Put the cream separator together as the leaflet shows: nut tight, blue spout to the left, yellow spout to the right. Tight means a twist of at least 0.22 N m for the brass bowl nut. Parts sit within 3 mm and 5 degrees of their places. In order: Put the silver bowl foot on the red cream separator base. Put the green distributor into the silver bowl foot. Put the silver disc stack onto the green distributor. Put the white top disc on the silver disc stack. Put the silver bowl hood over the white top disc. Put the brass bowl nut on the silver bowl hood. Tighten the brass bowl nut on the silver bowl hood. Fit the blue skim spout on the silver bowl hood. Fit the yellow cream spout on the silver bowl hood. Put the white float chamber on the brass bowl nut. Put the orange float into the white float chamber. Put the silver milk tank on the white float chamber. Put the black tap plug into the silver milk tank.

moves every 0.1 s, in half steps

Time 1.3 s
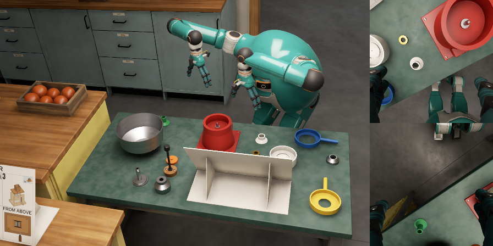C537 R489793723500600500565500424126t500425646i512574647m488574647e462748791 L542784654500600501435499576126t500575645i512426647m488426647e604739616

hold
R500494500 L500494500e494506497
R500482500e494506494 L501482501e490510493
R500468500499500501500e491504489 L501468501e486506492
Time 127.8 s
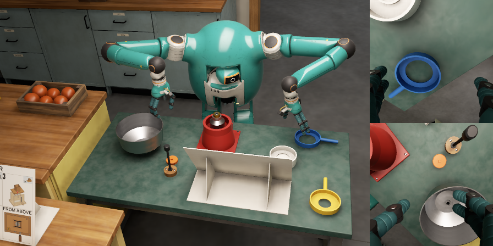C537 R448781641500600500424500435065t500459645i512540647m488540647e392727690 L599815645515599505457502590126t500575646i512426646m488426647e652738673

L569526498495564523500
L571532496497560523500
L559534497499544518500
L541530498500528511500
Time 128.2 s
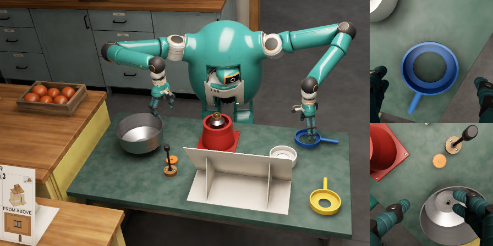C537 R448780641500600499424500435065t500459645i512540647m488540647e392727690 L613822644502600500494500600126t500575646i512426646m488426647e656726689

L521518498500516506500
hold
hold
hold
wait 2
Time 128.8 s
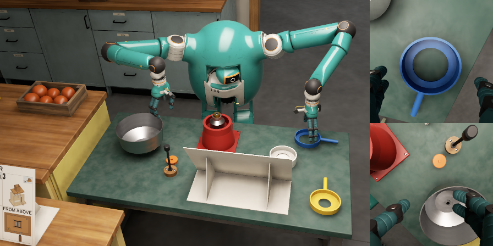C537 R448781641500600500424500435065t500459645i512540647m488540647e392727690 L614824644500600500499500600126t500575646i512426646m488426647e657725691

L497502500
hold
hold
hold
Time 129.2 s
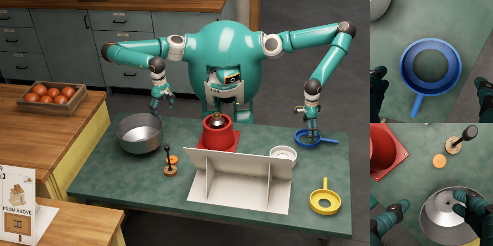C537 R448781641500600500424500435065t500459645i512540647m488540647e392727690 L614824644500600500499500600126t500575646i512426646m488426647e657726690

L497514497
L496532496
L497542497
L500542500
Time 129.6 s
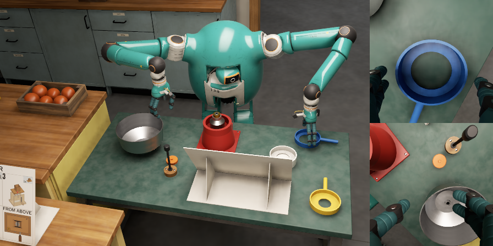C537 R448781641500600500424500435065t500459645i512540647m488540647e392727690 L613831643500600500499500600126t500575646i512426646m488426647e657730687

L500536500
L499528501
L500514500
L500504500
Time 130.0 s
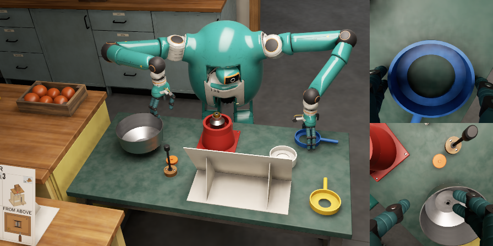C537 R448780641500600500424500435065t500459645i512540647m488540647e392727690 L613836643500600500499500600126t500575646i512426646m488426647e657734685

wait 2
Lt500491500i500509500m500508500
Lt500488500i500512500m500512500
Li500512500m500511500
Lt500493499i500504499m500508499
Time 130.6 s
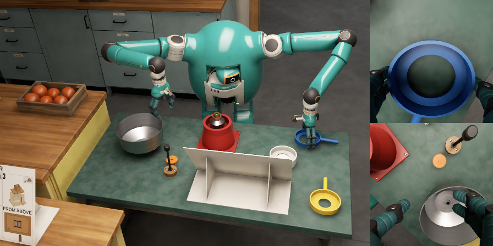C537 R448781641500600500424500435065t500459645i512540647m488540647e392727690 L613836643500600500499500600115t500567645i512435646m488435647e657734685

Lt500493503i500506502m500505502
Lt500480505i500514504m500513504
Lt500470505i500523504m500522504
hold
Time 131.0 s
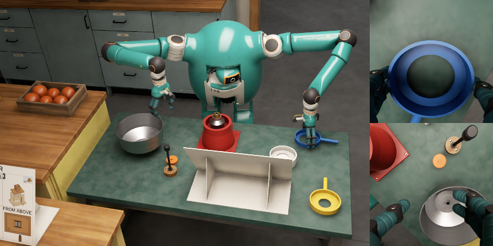C537 R448781641500600500424500435065t500459645i512540647m488540647e392727690 L613836643500600500499500600113t500565647i512435647m488435647e657734685

Lt500470502i500526502m500525502
hold
hold
Li500525502
hold
hold
hold
L501500499
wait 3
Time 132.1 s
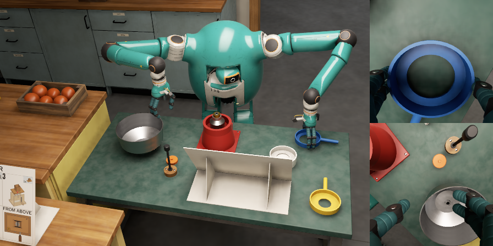C537 R448781641500600500424500435065t500459645i512540647m488540647e392727690 L613836643500600500498500600112t500565647i512436647m488436647e657734685

R510496504500486500500 L496482501
R520490511500470500500 L487460502500498500500
R524486512500454500500e508494489 L465442499500492500500
R524488512500442500500e510492487 L441434501500488500500
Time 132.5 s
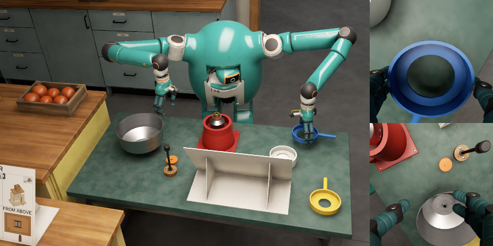C537 R452778643500600499444500417065t500459645i512540647m488540647e393726688 L608826643500600500495500600112t500565647i512436647m488436647e657731686

R523490511501434501500e508496486 L425432502500484500500
R521488510500432500500 L417432502500480500500
R521490510500432500500 L414436502500478500500
R520490508500434500500 L414436502500476500500
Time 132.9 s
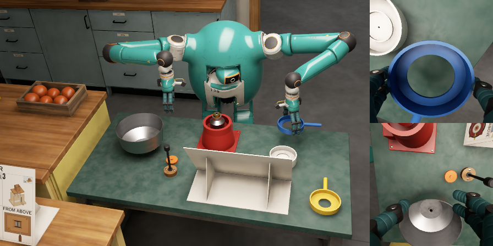C537 R457776646500600500492500400065t500459645i512540647m488540647e394726686 L590811644500600499480501598112t500565647i512436647m488436647e654733679

R517492508500434500500 L411438502500474500500e465528424
R517492508500432500500 L409440501500474500500e458522417
R517492508500432500500 L411440502501474501500e444518414
R517492508500434500500 L411440502501476501500e435512414
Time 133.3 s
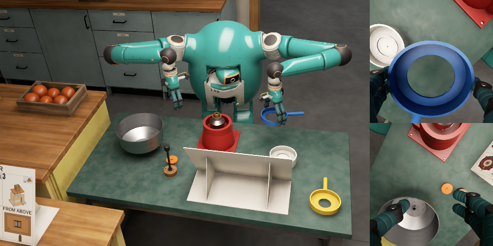C537 R461774647500600499542499409065t500459645i512540647m488540647e396726683 L570798645500600500461500592112t500565647i512436647m488436647e645739661

R517494508501434501500 L410442504500476500500e423504413
R516494507501432501500 L408444502500478500500e413496417
R516492507500432500500 L409448501500480500500e409490427
R516492507500434500500 L414454502500484500500e409484439
